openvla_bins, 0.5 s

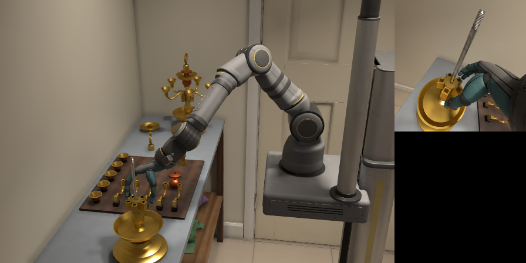R -160 181 1258, -16 99 4, -91 -17 38, 65, tips 12 1 105, 20 78 105, 5 78 106. Base. Camera 857, -2 -91 -42

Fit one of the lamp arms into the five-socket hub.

136 91 133 171 137 109 205 128 128 128 128 128 128 128 128 128 128 128 128
